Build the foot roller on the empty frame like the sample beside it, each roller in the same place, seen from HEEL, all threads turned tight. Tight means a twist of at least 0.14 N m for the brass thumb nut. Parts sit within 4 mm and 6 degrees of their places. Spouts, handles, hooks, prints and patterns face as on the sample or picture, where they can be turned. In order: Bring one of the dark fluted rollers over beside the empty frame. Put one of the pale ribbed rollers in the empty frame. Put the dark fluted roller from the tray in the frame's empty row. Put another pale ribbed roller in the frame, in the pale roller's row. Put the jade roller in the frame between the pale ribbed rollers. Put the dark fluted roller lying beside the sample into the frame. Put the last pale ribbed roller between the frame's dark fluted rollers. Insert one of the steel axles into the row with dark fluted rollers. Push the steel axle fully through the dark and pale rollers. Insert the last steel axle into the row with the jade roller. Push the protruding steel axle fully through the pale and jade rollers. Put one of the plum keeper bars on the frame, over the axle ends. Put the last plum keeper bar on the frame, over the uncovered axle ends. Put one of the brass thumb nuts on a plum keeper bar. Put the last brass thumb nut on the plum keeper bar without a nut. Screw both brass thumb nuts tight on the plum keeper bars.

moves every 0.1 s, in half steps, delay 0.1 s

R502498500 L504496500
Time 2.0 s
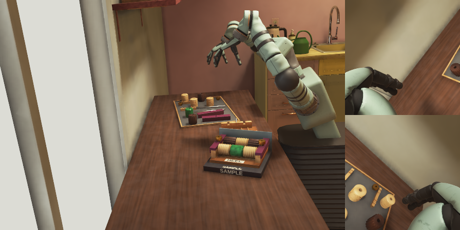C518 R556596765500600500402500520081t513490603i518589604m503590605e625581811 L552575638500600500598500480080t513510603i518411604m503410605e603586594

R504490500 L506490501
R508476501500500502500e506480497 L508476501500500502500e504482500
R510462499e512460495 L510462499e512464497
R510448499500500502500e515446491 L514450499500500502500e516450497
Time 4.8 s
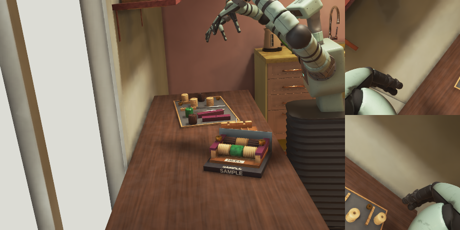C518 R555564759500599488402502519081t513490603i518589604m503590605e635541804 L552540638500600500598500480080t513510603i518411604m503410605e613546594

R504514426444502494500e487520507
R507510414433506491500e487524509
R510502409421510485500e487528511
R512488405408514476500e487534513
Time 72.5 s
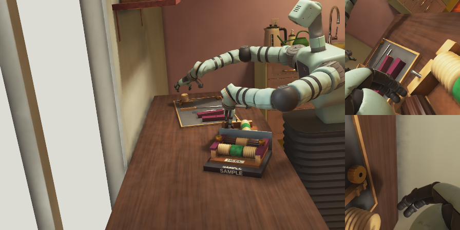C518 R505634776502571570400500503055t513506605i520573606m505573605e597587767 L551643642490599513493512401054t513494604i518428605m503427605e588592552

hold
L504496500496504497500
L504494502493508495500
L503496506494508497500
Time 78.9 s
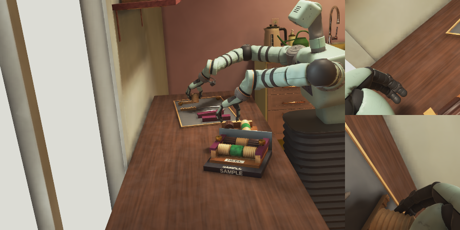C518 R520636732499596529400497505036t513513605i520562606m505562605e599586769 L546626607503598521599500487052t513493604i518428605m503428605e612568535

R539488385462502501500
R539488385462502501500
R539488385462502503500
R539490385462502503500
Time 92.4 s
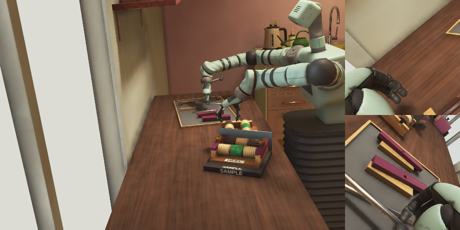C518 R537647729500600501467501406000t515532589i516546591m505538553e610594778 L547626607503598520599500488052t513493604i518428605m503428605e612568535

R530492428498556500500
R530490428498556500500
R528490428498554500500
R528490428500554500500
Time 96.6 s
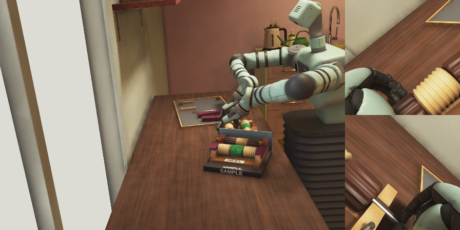C518 R553649660499600493401500517000t515531589i516545591m505538553e580592733 L548647620503598521599500488052t513493604i518428605m503428605e598580542

hold
hold
hold
hold
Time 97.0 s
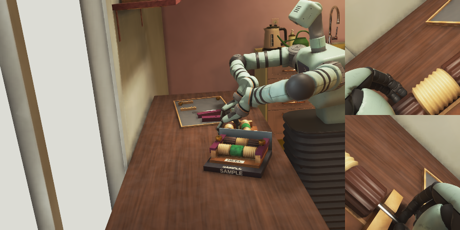C518 R553649658499600493401500517000t515531589i516545591m505538553e579592731 L548647620503598521599500488052t513493604i518428605m503428605e598580542

Rt502511495i503488491
Rt501504498i501495497
Rt500499500i500501500
R502500500t500499500
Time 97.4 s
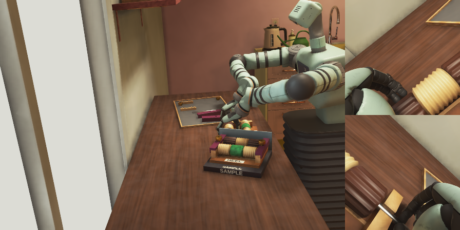C518 R553649658499600492401500517000t515531589i516545591m505538553e579592731 L548647620503598521599500488052t513493604i518428605m503428605e598580542

Rt500498500i500502500
Rt500498500i500502500
R502498502t500495501i499507500m500500501
Rt500494502i499507500m500499505
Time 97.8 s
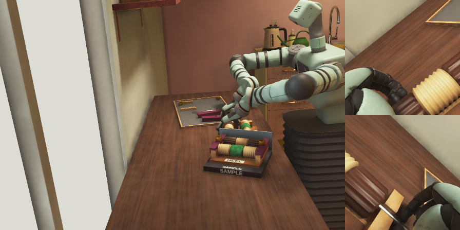C518 R553649658499600493401500517002t515529589i516548591m505538553e579593731 L548647620503598521599500488052t513493604i518428605m503428605e598580542

Rt500496501m500500505
Rt500499500i500502500m500500505
R502496504m500500505
R503488512498500500500t500501500
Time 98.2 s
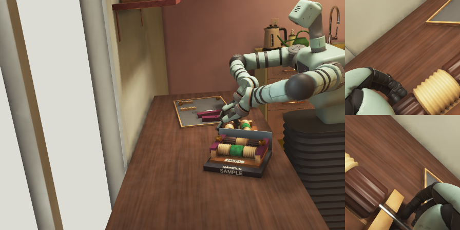C518 R553650658499600493401500517010t515524591i515554591m505538558e579593731 L548647620503598521599500487052t513493604i518428605m503428605e598580542

R503480524496500500500m500499503
R503478542486500502500
R503480556474502505500
R501488558468502506500m500500501
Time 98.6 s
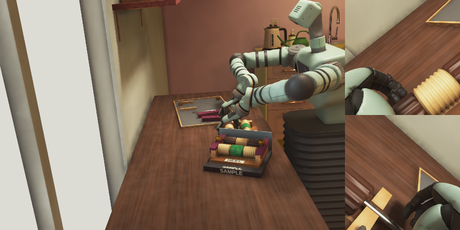C518 R553647663498599487401500517008t515525591i515554591m505537562e581592739 L548647620503598521599500487052t513493604i518428605m503428605e598580542

R500494554466500504500
R500498550464500506500
R498500549466500506500
R499510540472500505500
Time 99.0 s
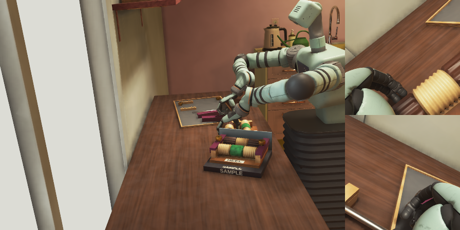C518 R553645674494593463402500517008t515525591i515554591m505537562e592597760 L548647620503598521599500487052t513493604i518428605m503428605e598580542

R501520528478502505500 Lt500497500i500503500m500503500
R501518506486502502500 Lt500494500i500506500m500505500
R498510484
R497504472 Lt500495500i500505500m500505500
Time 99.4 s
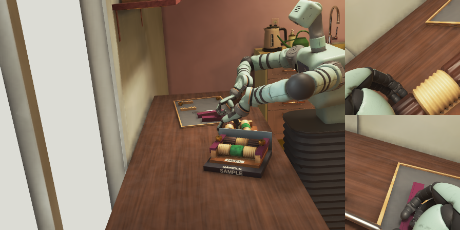C518 R552648679491585448402500518008t515525591i515554591m505537562e601603769 L548647620503598520599500488048t513491604i518431605m503430605e598580542

R498500466e476506471 Lt500496500i500505500m500505500
R498498466 Lt500501500i500505500m500505500
R498498468 Li500505500m500505500
R499498472 Lt500498500i500501500m500501500
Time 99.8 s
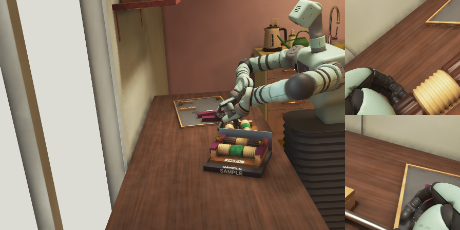C518 R551649673491585448402501518008t515525591i515554591m505537562e596605763 L548647620503598521599500488039t513488605i518436605m503436605e598580542

R499498476 Lt500491499i500502500
R501496478 L504496502t501485498i500505499m500501499
R501496478 L504494500t501484498i500507499m500503499
R499498478 L502492500i499510498m500506498
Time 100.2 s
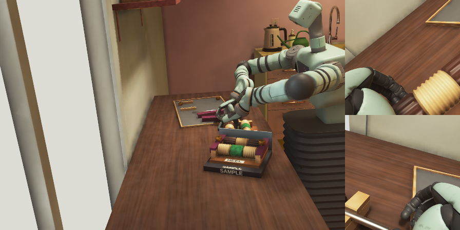C518 R550649667491585448402501518008t515525591i515554591m505537562e593607758 L548647620503598520599500488038t513487604i518437605m503436605e598580542

R498498480
R499496478 L502494502
R499496478
R499498478 L504494500
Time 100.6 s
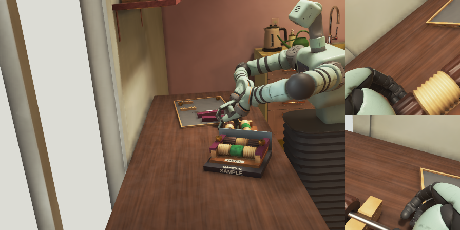C518 R550649662491585448402501518008t515525591i515554591m505537562e591608754 L548646620503598520599500487037t513486605i517437605m503437605e598580542

R500498480
R500498480e490498481
R502498482
R503496490
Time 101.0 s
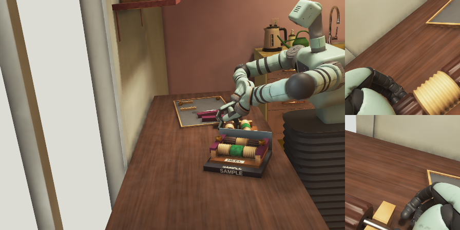C518 R549650657491585448402501518008t515525591i515554591m505537562e589609749 L548646620503598521599500487037t513486605i517437605m503437605e598579542

R502496498
hold
hold
R503496510502500502500 L502498500
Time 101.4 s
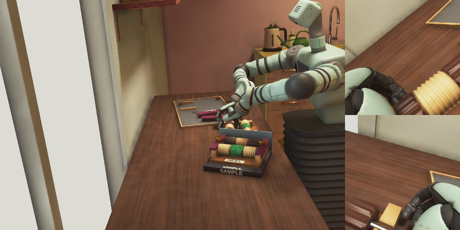C518 R549650656491585448402501518008t515525591i515554591m505537562e588609748 L548646620503598521599500487037t513486605i517437605m503437605e598579542

R504492518506498499500 L502500500t500489498i500507499m500504499
R504482520514498498500 Lt500496500i500502500m500501500
R504474516522498497500 Lt500501500i500499500m500499500
R503470508528496497500 Lt500501500i500499500m500498500
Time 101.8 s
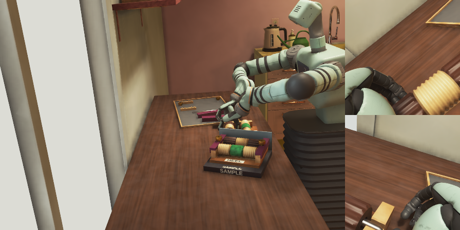C518 R549648659492587452401500517008t515525591i515554591m505537562e588606749 L548646620503598521599500487037t513487605i517437605m503437605e598580542

R502468502530496494500 Lt500502500i500498500m500498500
R502468502530496494500 Lt500502500i500498500m500497500
R502470502526496497500 L502494502t500505500i500494500m500495500
R502476502520498498500 L502484502i500494500m500494500
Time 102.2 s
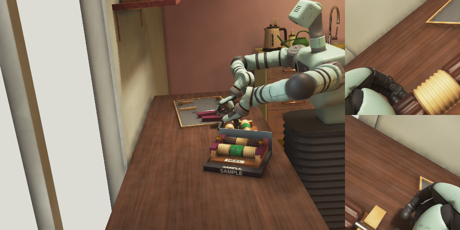C518 R550642660496596472401500514008t515525591i515554591m505537562e583595744 L548646620503598521599500488042t513489605i517435605m503434605e598580542

R502484502514498498500 L504472502
R502490502 L508450499
L515434490
R502496502500500500500 L535436472
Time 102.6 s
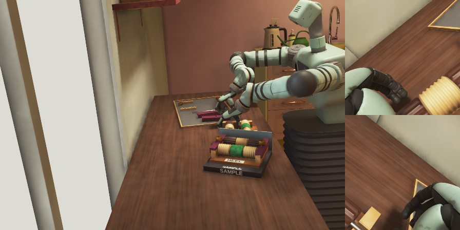C518 R550639661498598483401500513008t515525591i515554591m505537562e582590740 L549640619503598520599500488051t513493605i518429605m503429605e600576541

L555446453
L560458448
L555468453
L540478467
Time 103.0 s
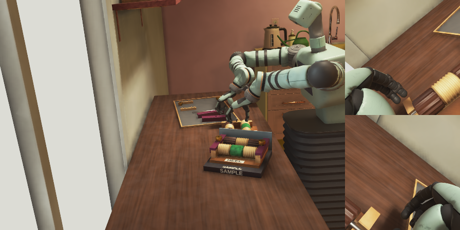C518 R550639661498598483401500512008t515525591i515554591m505537562e582590740 L558629610502598521599500488052t513493605i518429605m503428605e615569534

L526486481
L513494492
hold
hold
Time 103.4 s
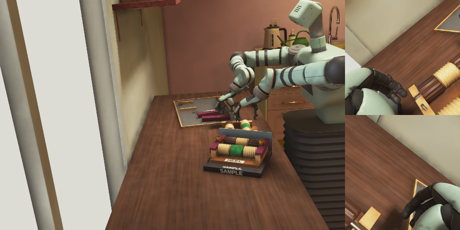C518 R550639661498598483401500513008t515525591i515554591m505537562e582590740 L564626605502598521599500488052t513493605i518429605m503428605e625566531

L502496502
hold
R501498510500494500500
R496498521500484502500
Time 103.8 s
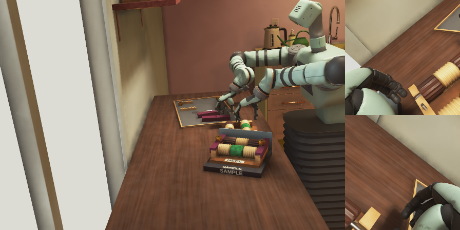C518 R550639661498598483401500512008t515525591i515554591m505537562e582590740 L564626605503598521599500488052t513493605i518429605m503428605e625566531

R490500537502472504500
R488502552504460503500
R485502562504452503500
R482504569504446503500
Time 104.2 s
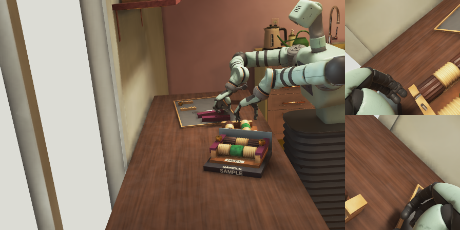C518 R547640670500599485401498487008t515525591i515554591m505537562e586593751 L564626605503598521599500487052t513493605i518429605m503428605e625566531

R482504569504444503500
R482504569504444503500
R482504567504444503500
R482504567505444505500
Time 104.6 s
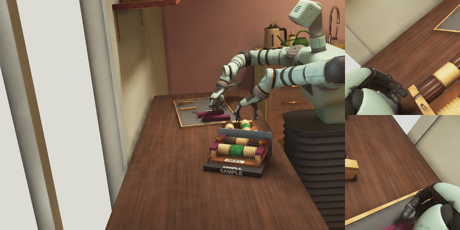C518 R543641685503599489415497447008t515525591i515554591m505537562e596593766 L565626605503598521599500488052t513493605i518429605m503428605e625566531

R480504569505444505500
R482502567505444505500
R482502567505444505500
R482504567504444503500
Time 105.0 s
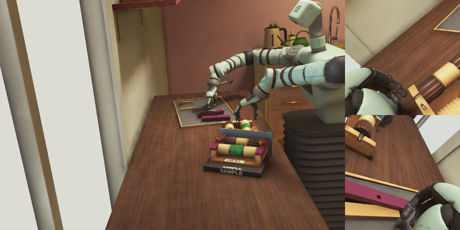C518 R538643700503600493444496417008t515525591i515554591m505537562e602593772 L564626605503598521599500488052t513493605i518429605m503428605e625566531

R484504564504444503500
R484504564505444505500
R485502560505448505500
R488502552504454503500
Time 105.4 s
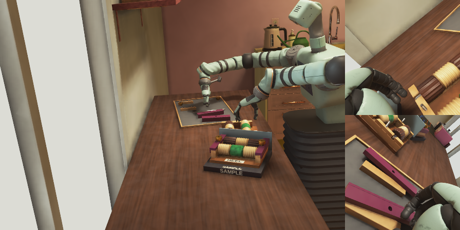C518 R533644715502600497484497401008t515525591i515554591m505537562e601598770 L564626605503598521599500488052t513493605i518429605m503428605e625566531

R492500537504466503500
R497498523504480503500
R499498510
R500498504502498500500
